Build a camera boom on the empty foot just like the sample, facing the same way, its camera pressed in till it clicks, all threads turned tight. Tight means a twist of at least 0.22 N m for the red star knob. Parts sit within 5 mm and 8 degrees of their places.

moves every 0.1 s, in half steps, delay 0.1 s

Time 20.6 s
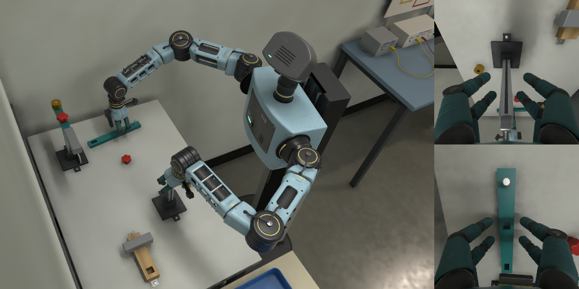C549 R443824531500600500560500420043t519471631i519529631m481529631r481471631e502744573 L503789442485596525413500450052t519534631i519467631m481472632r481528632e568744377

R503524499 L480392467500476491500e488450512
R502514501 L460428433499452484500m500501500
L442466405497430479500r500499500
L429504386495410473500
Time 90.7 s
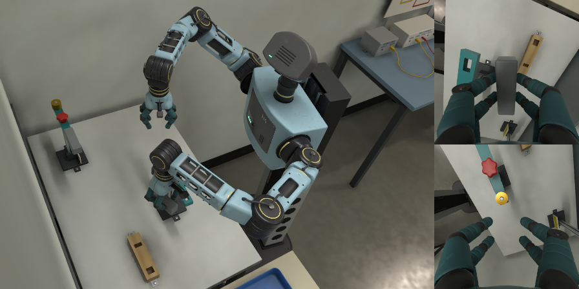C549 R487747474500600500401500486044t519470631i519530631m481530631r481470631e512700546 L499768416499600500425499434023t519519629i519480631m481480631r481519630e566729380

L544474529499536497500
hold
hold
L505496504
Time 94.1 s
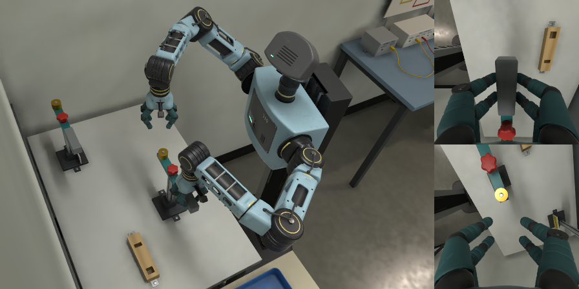C549 R488747474500600500401500486044t519470631i519530631m481530631r481470631e512700546 L516774419499600505412502453023t519519629i519480630m481481630r481519630e576735373

hold
hold
hold
hold
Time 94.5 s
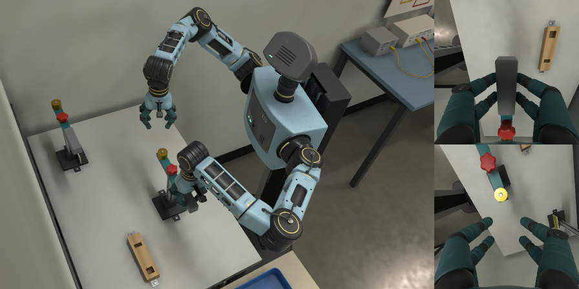C549 R487747474500600500401500486044t519470631i519530631m481530631r481470631e512700546 L515774420500600505412502453023t519519629i519480630m481481630r481519630e576735373

L501502503
L500500504498500499500
L498498508495500498500
L497496512492498498500
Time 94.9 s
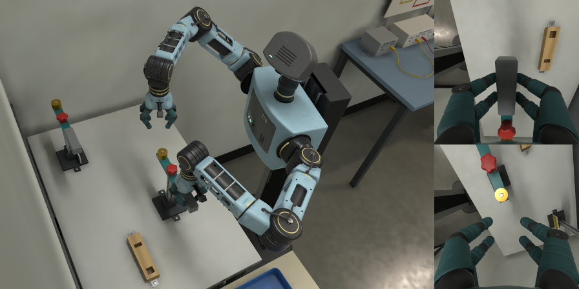C549 R487747474500600500401500486044t519470631i519530631m481530631r481470631e512700546 L515774420500600504412502453023t519519629i519480630m481481630r481519630e575734374

L498492510
L501490507
L503490503498496499500
L504490502
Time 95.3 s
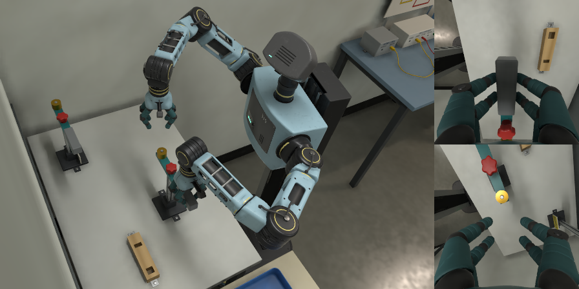C549 R487747474500600500401500486044t519470631i519530631m481530631r481470631e512700546 L515773421501600502412502452023t519519629i519480630m481481630r481519630e574733374

hold
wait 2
L503496499
L503498499
L503500499
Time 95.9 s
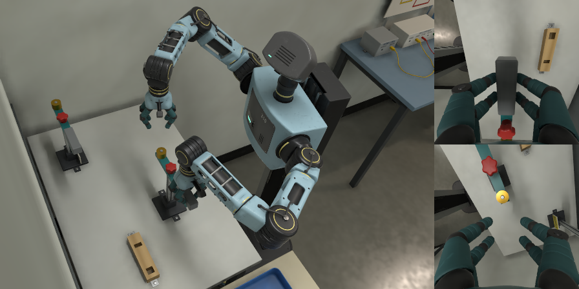C549 R487747474500600500401500486044t519470631i519530631m481530631r481470631e512700546 L515773421502600502413502451023t519519629i519480630m481481630r481519630e573733375

hold
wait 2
Lt500476488i500537478m500537478r500464478
L502494501t500491497i500514495m500514495r500486495
L502492501t500501500i500499500m500499500r500501500
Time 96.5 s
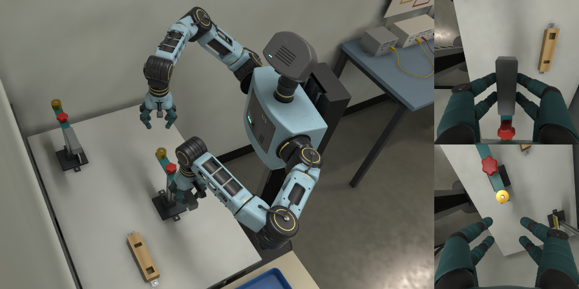C549 R487747474500600500401500486044t519470631i519530631m481530631r481470631e512700546 L515773421501600502413502451024t519520629i519480631m481480631r481520630e574733374

L502486501t500503500i500497500m500497500r500503500
L504466502t500504500i500496500m500496500r500505500
L507448508t500508501i500492500m500492500r500508500
L524438535
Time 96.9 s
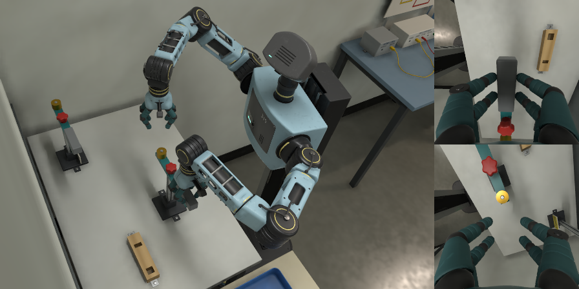C549 R487747474500600500401500486044t519470631i519530631m481530631r481470631e512700546 L515768421501600502413502451034t519525630i519475631m481475631r481525631e573732375

L542438567t500504501i500496500m500496500
L561452598497500501500
L573468615
L579484622
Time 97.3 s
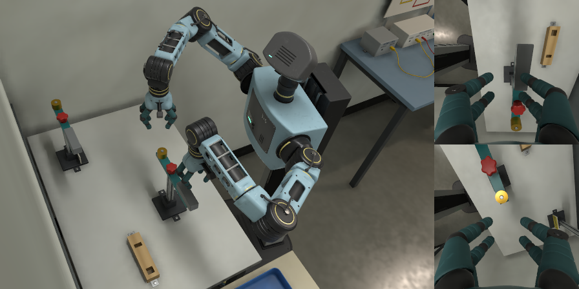C549 R487747474500600500401500486044t519470631i519530631m481530631r481470631e512700546 L523760434500600500413500450042t519529631i519471631m481471631r481529631e570727378

L579492622500500500500e461466537
L575498611
L565502598
L553504577501500498500
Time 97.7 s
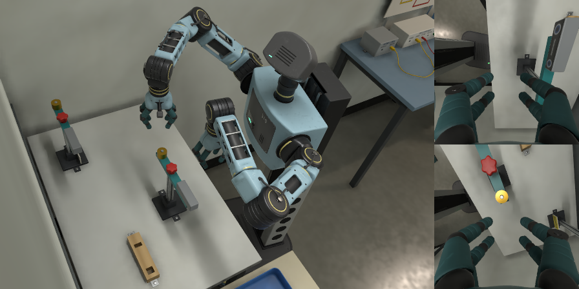C549 R487747474500600500401500486044t519470631i519530631m481530631r481470631e512700546 L533759450499600499413499450042t519529631i519471631m481471631r481530631e565723383

L540504558
L525502536
hold
hold
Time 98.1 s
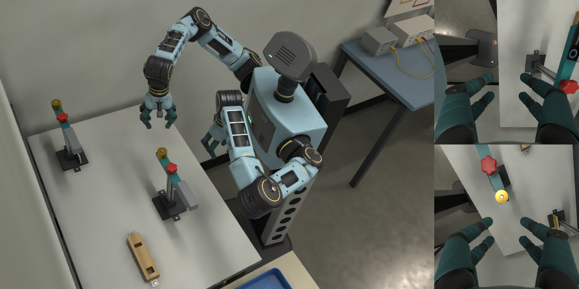C549 R487747474500600500401500486044t519470631i519530631m481530631r481470631e512700546 L539760459500600499413499450042t519529631i519471631m481471631r481530631e560719388

hold
hold
hold
hold
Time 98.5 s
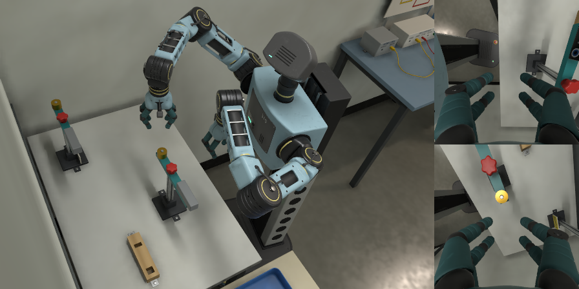C549 R487747474500600500401500486044t519470631i519530631m481530631r481470631e512700546 L539760460500600500413500450042t519529631i519471631m481471631r481530631e560719388

hold
hold
hold
hold
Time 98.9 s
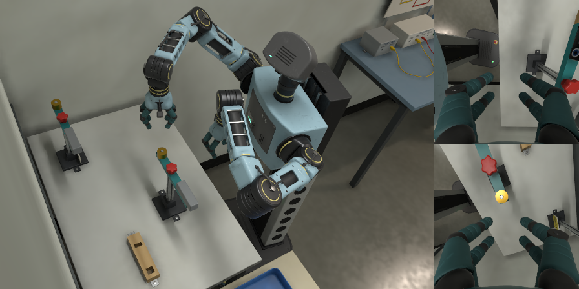C549 R487747474500600500401500486044t519470631i519530631m481530631r481470631e512700546 L539760460500600500413500450042t519529631i519471631m481471631r481530631e560719388

done
